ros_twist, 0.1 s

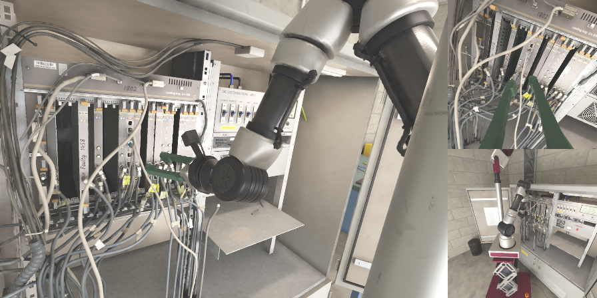R 313 509 1210, 57 80 -19, 75 -42 51, 30. Camera -212 284 1402, 96 13 -24, 16 -98 12

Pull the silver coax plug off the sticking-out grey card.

twist: {linear: {x: -0.147, y: 0.128, z: -0.096}, angular: {x: -0.25, y: -0.11, z: 0.29}}
gripper: {position: 0.030}
